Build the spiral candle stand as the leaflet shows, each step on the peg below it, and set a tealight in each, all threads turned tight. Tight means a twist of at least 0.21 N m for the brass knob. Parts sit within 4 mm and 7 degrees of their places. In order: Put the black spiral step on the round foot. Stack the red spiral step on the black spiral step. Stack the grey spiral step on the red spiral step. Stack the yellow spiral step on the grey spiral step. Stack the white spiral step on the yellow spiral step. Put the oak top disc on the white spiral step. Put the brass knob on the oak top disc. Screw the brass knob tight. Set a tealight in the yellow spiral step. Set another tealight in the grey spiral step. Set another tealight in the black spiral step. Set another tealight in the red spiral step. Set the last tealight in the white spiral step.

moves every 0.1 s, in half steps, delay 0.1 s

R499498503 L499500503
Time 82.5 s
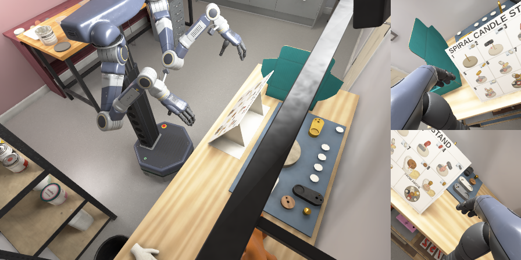C554 R474687409500600500593500464096t515488623i521606624m504606625r487607622l472604602e391687407 L538674500500600500407500536096t515512623i521394624m504394625r487393622l472396602e460672493

E491500
E468500
L497498504 E435500
E402500
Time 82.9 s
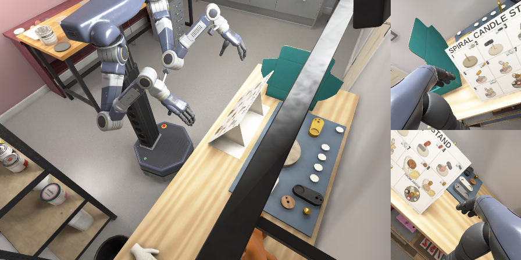C554 R474687409500600500593500464096t515488623i521606624m504606625r487607622l472604602e392687407 L539674500500600500407500536096t515512623i521394624m504394625r487393622l472396602e460672493

E377500
E365499
E366499
E382500
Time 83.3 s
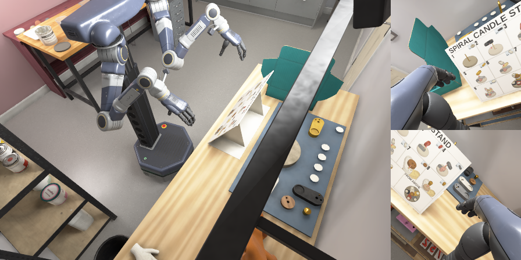C554 R474687409500600500593500464096t515488623i521606624m504606625r487607622l472604602e392687407 L538674500500600500407500536096t515512623i521394624m504394625r487393622l472396602e460672493

E410500
E446500
hold
hold
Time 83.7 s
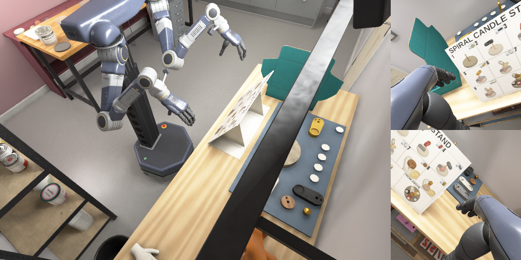C554 R474687409500600500593500464096t515488623i521606624m504606625r487607622l472604602e392687407 L538674500500600500407500536096t515512623i521394624m504394625r487393622l472396602e460672493

hold
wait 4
Lr500502500
Li501500500m501500500r500520501l501508504
Li502500500r501551487l503537506
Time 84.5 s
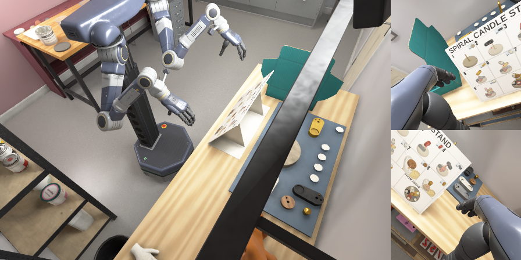C554 R474687409500600500593500464096t515488623i521606624m504606625r487607622l472604602e392687407 L538674500500600500407500536096t515512623i521394624m504394625r488395622l472396602e460672493

Li502500500m502500500r502561457l507561486
Lr502540448l506552460
Lr502514464l504525456
Lr501501488
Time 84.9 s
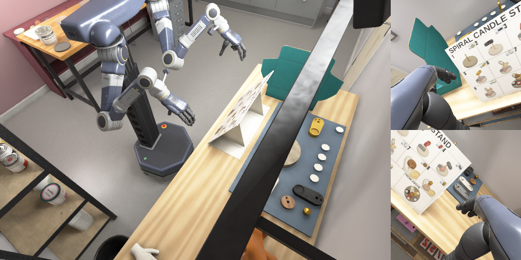C554 R474687409500600500593500464096t515488623i521606624m504606625r487607622l472604602e392687407 L538674500500600500407500536096t515512623i523394624m506394625r490460575l479461578e460672493

Lr500500498
Lr500500498l501500498
Ll501500498 B501500496
Lr500500498 B504499490
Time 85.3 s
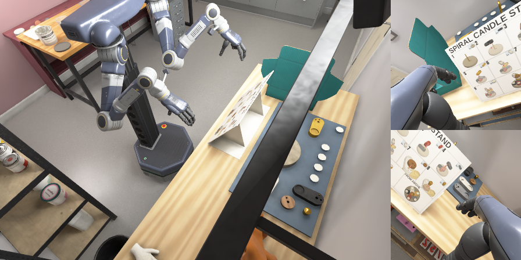C554 R474687409500600500593500464096t515488623i521606624m504606625r487607622l472604602e392687407 L538674500500600500407500536096t515512623i523394624m506394625r490460569l479462562e460672493

Lr500500498 B507498482
Ll500500499 B510498475
Lr500499499 B512497468
Ll500499499 B515496462
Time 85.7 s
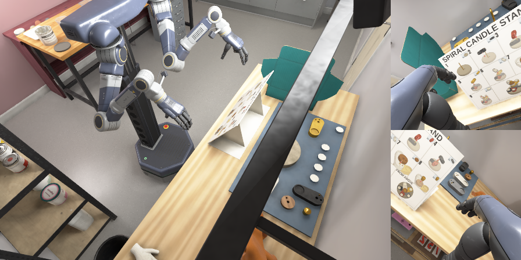C554 R470687404500600500591500459096t515488623i521606624m504606625r487607622l472604602e389687406 L540674492500600500409500541096t515512623i523394624m506394625r490461567l479462561e462672489

B518496455
B520495449
B521494443
B523493438
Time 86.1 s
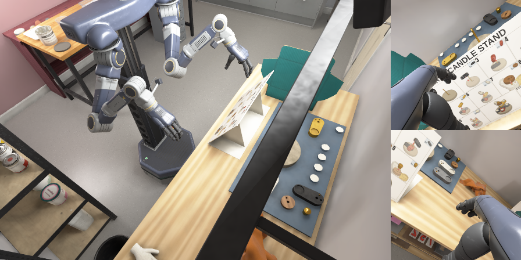C554 R460687390500600500584500445096t515488623i521606624m504606625r487607622l472604602e381687405 L542674465500600500416500555096t515512623i523394624m506394625r490460566l479461560e464672477

B525493434
B527493430
B529492426
B530491423
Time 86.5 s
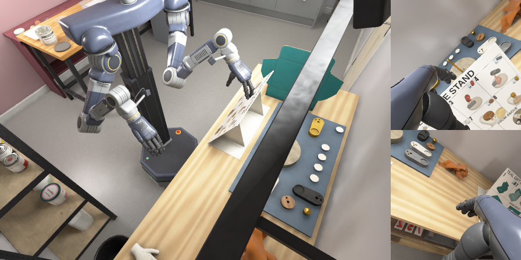C554 R443687373500600500570500429096t515488623i521606624m504606625r487607622l472604602e369687405 L539674430500600500430500571096t515512623i523394624m506394625r490460566l479461560e465672458

B530491421
B530491419
B531491418
B532491417
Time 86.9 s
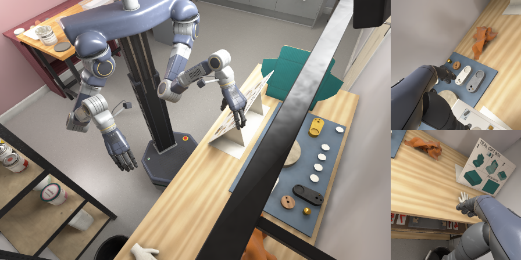C554 R422687360500600500554500416096t515488623i521606624m504606625r487607622l472604602e354687408 L528674395500600500446500584096t515512623i523394624m506394625r490460566l479461560e461672436

B531491418
B531491419
B530491420
B529491422
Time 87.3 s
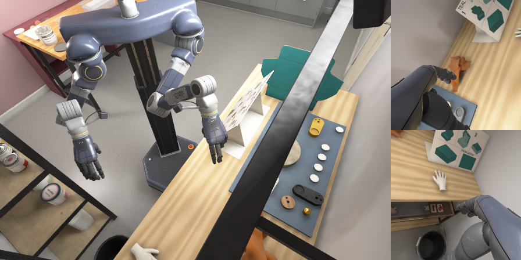C554 R394687352500600500531500405096t515488623i521606624m504606625r487607622l472604602e341687414 L505674359500600500469500595096t515512623i523394624m506394625r490460566l479461560e451672415

B528492426
B527493429
B526493433
B524493438
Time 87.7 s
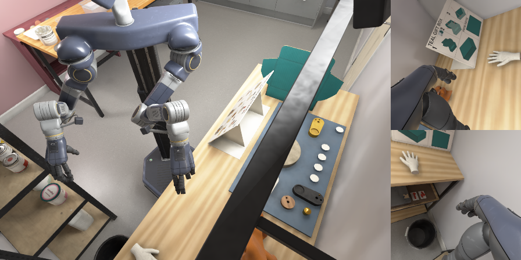C554 R364687350500600500505500400096t515488623i521606624m504606625r487607622l472604602e330687423 L474674329500600500495500600096t515512623i523394624m506394625r490460566l479461560e438672399

B522494443
B520495448
B518495454
B515496460
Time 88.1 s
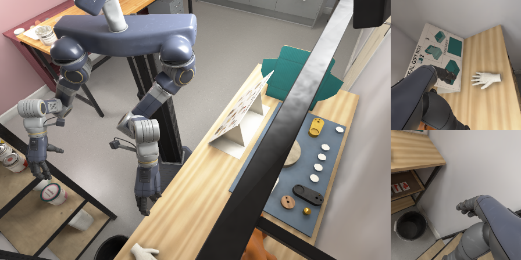C554 R345687353500600500488500401096t515488623i521606624m504606625r487607622l472604602e323687432 L449674313500600500512500599096t515512623i523394624m506394625r490460566l479461560e425672388

B513497467
B510498474
B507498481
B504499488
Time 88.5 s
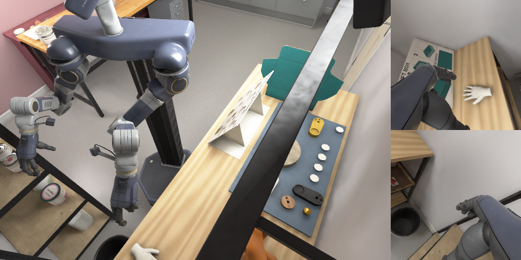C554 R335687357500600500479500402096t515488623i521606624m504606625r487607622l472604602e320687437 L434674307500600500521500598096t515512623i523394624m506394625r490460566l479461560e416672383

hold
hold
hold
hold
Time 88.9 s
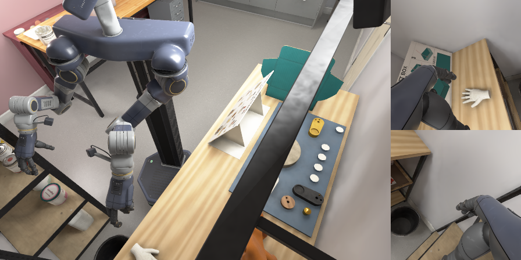C554 R333687358500600500477500403096t515488623i521606624m504606625r487607622l472604602e320687438 L432674306500600500522500597096t515512623i523394624m506394625r490460566l479461560e415672383

hold
hold
hold
hold
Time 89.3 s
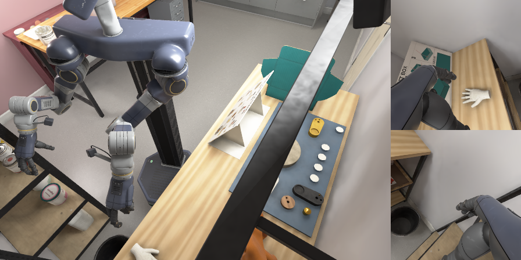C554 R333687357500600500477500403096t515488623i521606624m504606625r487607622l472604602e320687438 L432674306500600500522500597096t515512623i523394624m506394625r490460566l479461560e415672383

hold
R504506501e499506498 L504506501e500506500
R502518501e499520498 L504520501e500520500
R501532502e499532498 L501532502e501534498
R501542502e502542501 L501542502e500542500
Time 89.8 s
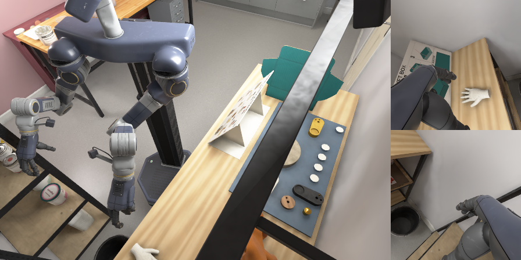C554 R333690357500600500477500403096t515488623i521606624m504606625r487607622l472604602e320689438 L433678306500600500522500597096t515512623i523394624m506394625r490460566l479461560e415674383

R503550503e509548505 L502550501e503548503
R504550501e509546505 L504550501e503548503
R502542501e502542501 L503544503e501542502
R501538502e499540498 L503538503e500540500
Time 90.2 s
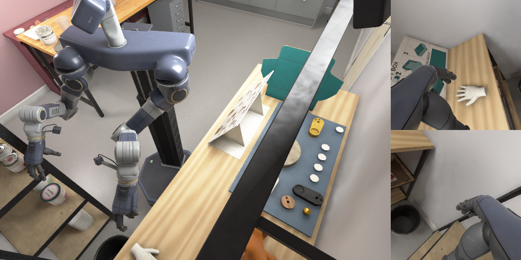C554 R333700357500600500477500403096t515488623i521606624m504606625r487607622l472604602e321699439 L432687306500600500522500597096t515512623i523394624m506394625r490460566l479461560e415684383

R503538503e497540497 L504538501e501540498
R504540501e499540498 L504540501e501542498
R502538501e499540498 L502540501e500540500
R501538502e499540498 L501538502e500540500
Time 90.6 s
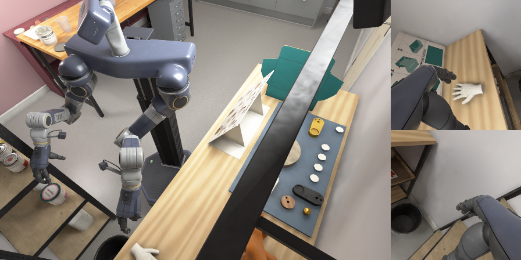C554 R333710357500600500477500403096t515488623i521606624m504606625r487607622l472604602e321708439 L432697306500600500522500597096t515512623i523394624m506394625r490460566l479461560e415694383

R503538503e498540499 L503540503e500540500
R503536503e497538497 L503538503e501538498
R502534501e495536496 L502534501e499536496
R502528501e490532491 L502526501e496532493
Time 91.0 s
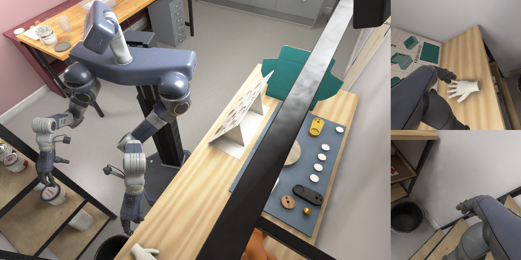C554 R333719358500600500477500403096t515488623i521606624m504606625r487607622l472604602e321717439 L432706306500600500522500597096t515512623i523394624m506394625r490460566l479461560e415703383

R502514501e489520493 L502516501e497518495
hold
L503498503
R503500503
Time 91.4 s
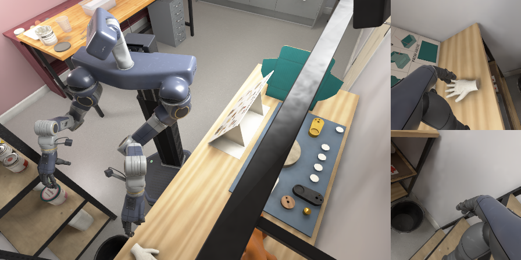C554 R333722357500600500477500403096t515488623i521606624m504606625r487607622l472604602e319721438 L432709306500600500522500597096t515512623i523394624m506394625r490460566l479461560e415707382

hold
hold
E505500
E518499
E540499
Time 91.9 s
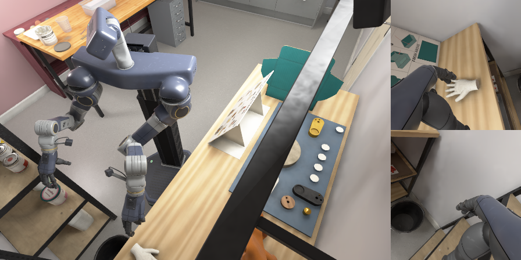C554 R333722357500600500477500403096t515488623i521606624m504606625r487607622l472604602e319721438 L432709306500600500522500597096t515512623i523394624m506394625r490460566l479461560e415707383

E565498
E590497
E612496
E633495
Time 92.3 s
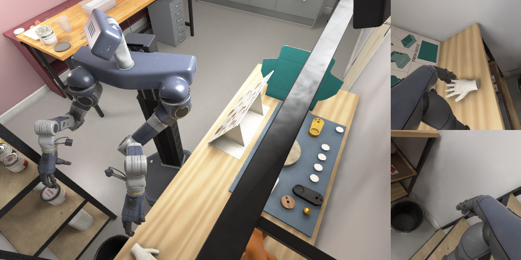C554 R333722357500600500477500403096t515488623i521606624m504606625r487607622l472604602e319721438 L432709306500600500522500597096t515512623i523394624m506394625r490460566l479461560e415707383

E650495
E663494
E672494
E676494
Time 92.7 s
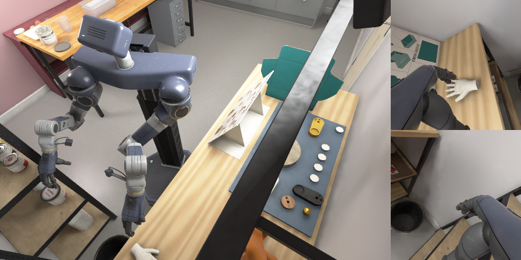C554 R333722357500600500477500403096t515488623i521606624m504606625r487607622l472604602e320721438 L432709306500600500522500597096t515512623i523394624m506394625r490460566l479461560e415707383

L502500501 E676494
E672494
E663494
E649495
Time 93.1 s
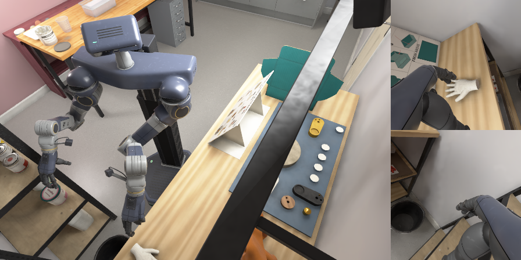C554 R333722357500600500477500403096t515488623i521606624m504606625r487607622l472604602e320721438 L432709306500600500522500597096t515512623i523394624m506394625r490460566l479461560e415707383

E632495
E611496
E588497
E562498
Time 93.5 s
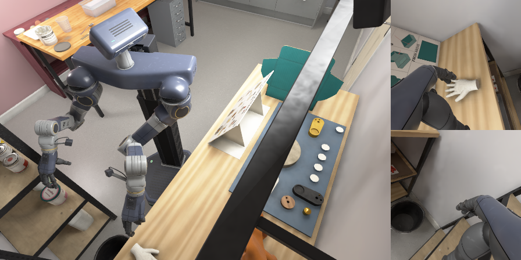C554 R333722357500600500477500403096t515488623i521606624m504606625r487607622l472604602e320721438 L432709306500600500522500597096t515512623i523394624m506394625r490460566l479461560e415707383

E535499
hold
hold
hold
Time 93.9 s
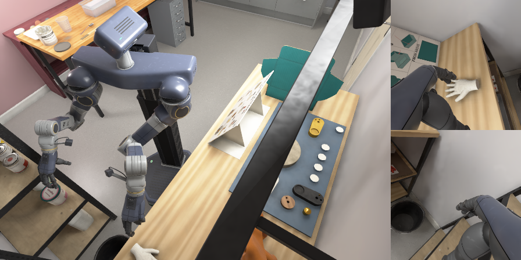C554 R333722357500600500477500403096t515488623i521606624m504606625r487607622l472604602e320721438 L432709306500600500522500597096t515512623i523394624m506394625r490460566l479461560e415707383

hold
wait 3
Le480476508
Le458450520
Le454436524
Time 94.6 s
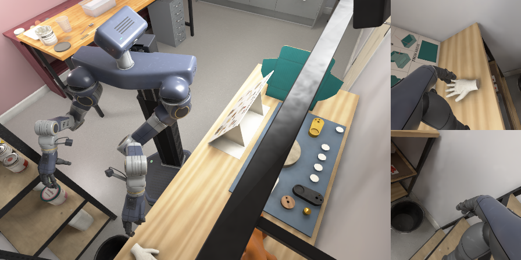C554 R333722357500600500477500403096t515488623i521606624m504606625r487607622l472604602e320722438 L433709306500600500522500597096t515512623i523394624m506394625r490460566l479461560e413705383

Le458430524
Le462426523
Le467422520
Le472418520
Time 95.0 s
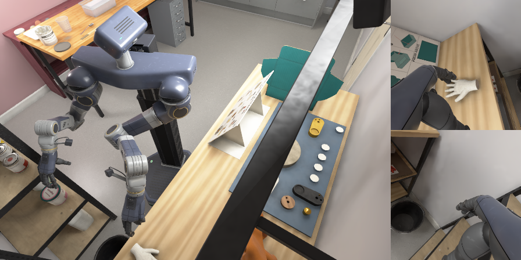C554 R333722357500600500477500403096t515488623i521606624m504606625r487607622l472604602e320721438 L432709306500600500522500597096t515512623i523394624m506394625r490460566l479461560e403690389

Le479416517
Le484414518
Le491410515
Le499410509
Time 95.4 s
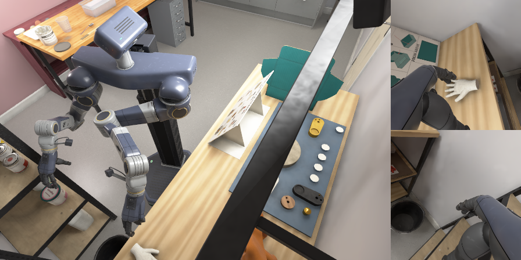C554 R333722357500600500477500403096t515488623i521606624m504606625r487607622l472604602e319722438 L432709306500600500522500597096t515512623i523394624m506394625r490460566l479461560e399671393

Le502438506
hold
hold
hold
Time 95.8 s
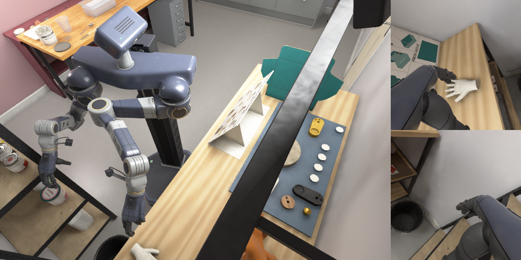C554 R333722357500600500477500403096t515488623i521606624m504606625r487607622l472604602e320722438 L432709306500600500522500597096t515512623i523394624m506394625r490460566l479461560e398658394

L526502506499502498500t500493501i500511501m500508500
L555506512498502496500t500488501i500515501m500512500
L584510515497504493500t500488501i501513500m500512500e513498458
L605514519498506490500t500489500i501504500m500511500
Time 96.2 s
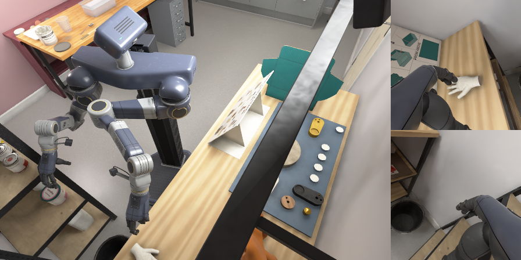C554 R333722357500600500477500403096t515488623i521606624m504606625r487607622l472604602e320721438 L438710307502600500523500597087t515505624i523405626m506401625r490460566l479461560e399658392

L616514523498506490500t500494500i500503500m500505500
L618514522498506490500t500498500m500501500e533506419
L618514522498506490500t500491500i499506500m500504500r500500498l500500499e542506413
L618514522495506489500t500499500i500501500m500502500r500500499l500500499e552512411
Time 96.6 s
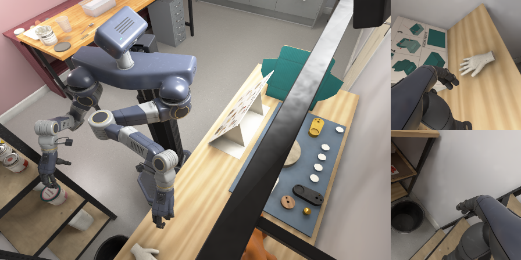C554 R333722357500600500477500403096t515488623i521606624m504606625r487607622l472604602e319722438 L462713311509600498528500596070t515496624i524411625m506410625r490460566l479461560e404659377

L618514522495506489500i500499500m500501500l499500500e565516408
L618514522498508490500r500500501l500500501e578514407
L618516522497508488500e589516413
L617514520495506489500e595522421
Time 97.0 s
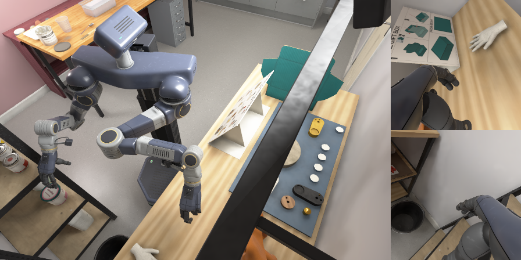C554 R333722357500600500477500403096t515488623i521606624m504606625r487607622l472604602e320721438 L488716316517598494533500595067t515494624i523412625m506412625r490460566l478461560e418661356

L617512520495506489500e607520429
L618516524496506491500e612518440
L617516525496506491500e616522451
L616516523495506489500e613522464
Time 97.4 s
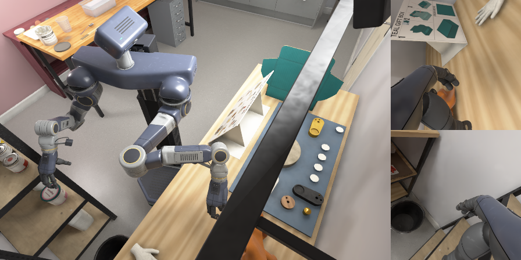C554 R333722357500600500477500403096t515488623i521606624m504606625r487607622l472604602e320722438 L514719320524596490537500593067t515494624i523412625m506412625r490460566l479461560e441666340

L616514523495506489500e616520476
L616512523495506489500e613518485
L616512523495506489500e616518497
L616516523495506489500e613518507
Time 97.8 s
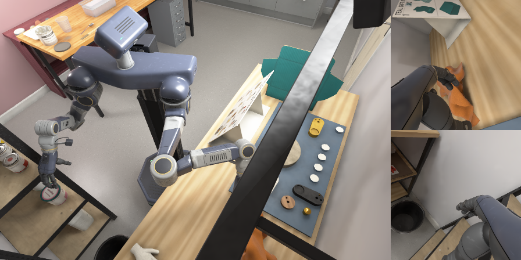C554 R334722357500600500477500403096t515488623i521606624m504606625r487607622l472604602e320722438 L537722324530594486541500591067t515494624i523412625m506412625r490460566l479461560e467670334

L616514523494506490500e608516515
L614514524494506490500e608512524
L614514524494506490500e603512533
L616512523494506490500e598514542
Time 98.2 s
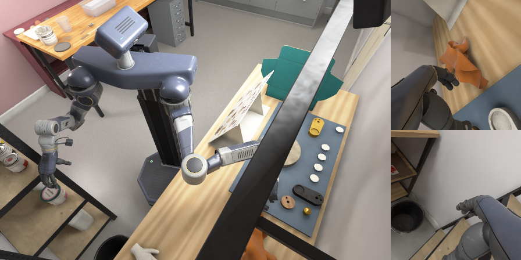C554 R334722357500600500477500403096t515488623i521606624m504606625r487607622l472604602e320722438 L566726328537591480547500588067t515494624i523412625m506412625r490460566l479461560e493673337

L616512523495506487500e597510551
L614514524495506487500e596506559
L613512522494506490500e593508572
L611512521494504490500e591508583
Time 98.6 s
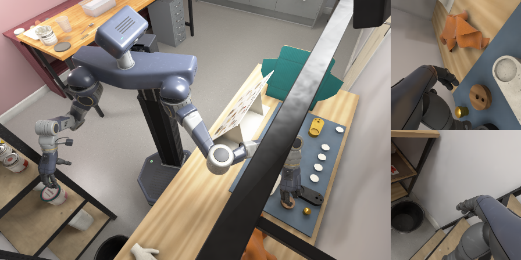C554 R334722357500600500477500403096t515488623i521606624m504606625r487607622l472604602e320722438 L592730333543587475551500586067t515494624i523412625m506412625r490460566l479461560e515676349

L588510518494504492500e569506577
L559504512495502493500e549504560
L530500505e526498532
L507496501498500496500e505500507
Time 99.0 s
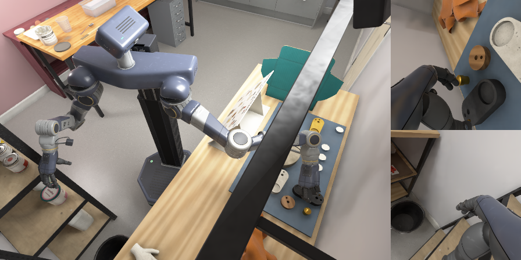C554 R334722357500600500477500403096t515488623i521606624m504606625r487607622l472604602e320721438 L612732336546584470554500584067t515494624i523412625m506412625r490460566l479461560e532677365

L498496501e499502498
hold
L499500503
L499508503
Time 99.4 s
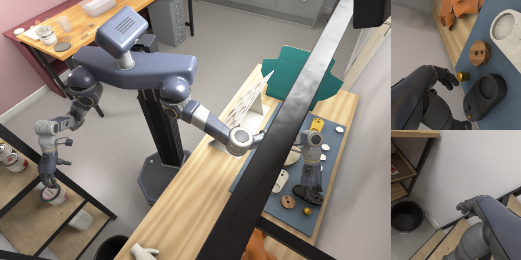C554 R334722357500600500477500403096t515488623i521606624m504606625r487607622l472604602e319721438 L613732336547583470554500584067t515494624i523412625m506412625r490460566l479461560e533677367

L498518501
L496526502
L496530502
L498532501
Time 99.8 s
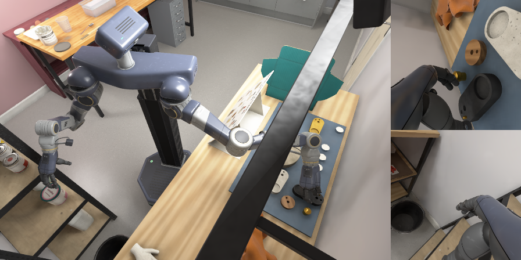C554 R334722357500600500477500403096t515488623i521606624m504606625r487607622l472604602e320722438 L613736336547583470554500584067t515494624i523412625m506412625r490460566l479461560e533679367

L499528503
L499520503
L497512503
L499504503500500500500
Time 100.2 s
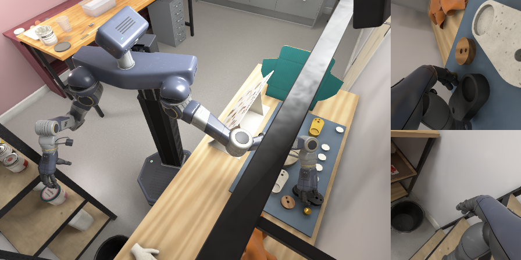C554 R334722357500600500477500403096t515488623i521606624m504606625r487607622l472604602e320722438 L613742336547583470554500584067t515494624i523412625m506412625r490460566l479461560e533682369

hold
hold
Lt500495500i500504500m500504500
Li500505500m500505500
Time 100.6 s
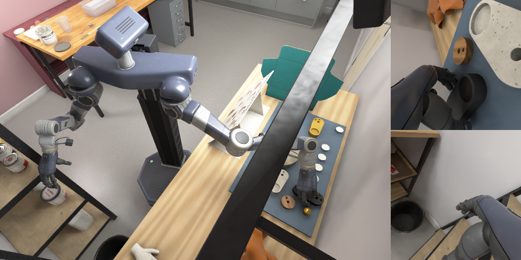C554 R334722357500600500477500403096t515488623i521606624m504606625r487607622l472604602e320722438 L613743336547583470554500584067t515494624i523412625m506412625r490460566l479461560e533683369

L499498503t500495500i500505500m500505500
Lt500495500i500505500m500505500
Li500505500m500505500
Lt500496500i500505500m500505500
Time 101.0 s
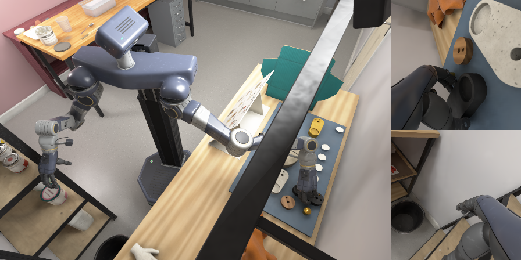C554 R334722357500600500477500403096t515488623i521606624m504606625r487607622l472604602e320722438 L613743336547583470554500584054t515488624i523419625m506419625r490460566l479461560e533683369

Lt500501500i500501500m501500500
Lt500489499i500505500m500505499r500500499l500500499
Lt501476496i499510498m500510497r500500497l500500497
Lt502467493i499515498m499515496l501500497
Lr500500497
Lt503468492i499517497m499517496r500500497l501499497
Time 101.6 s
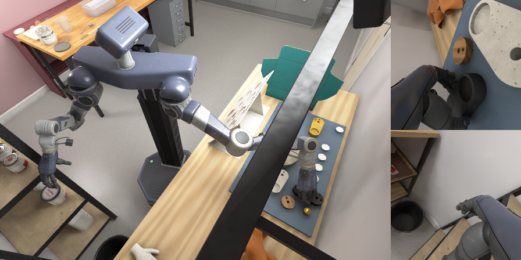C554 R334722357500600500477500403096t515488623i521606624m504606625r487607622l472604602e320722438 L613743336547583470554500584050t515486624i523422625m506421625r490460564l479461558e533683369

Lt503468492
Lr500500497l500500498
Lr500500497l500500498
hold
Lr500499497l500499498
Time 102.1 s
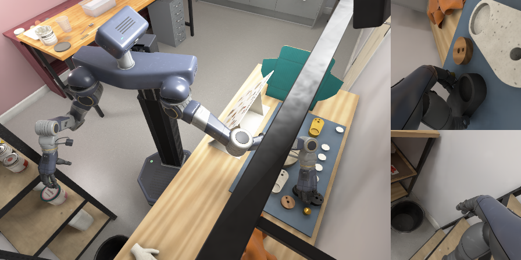C554 R334722357500600500477500403096t515488623i521606624m504606625r487607622l472604602e320722438 L613743336547583470554500584049t515486624i524422625m506421625r491460559l479460554e533683369

L496496502
hold
L497496503r499499499l500499499
hold
hold
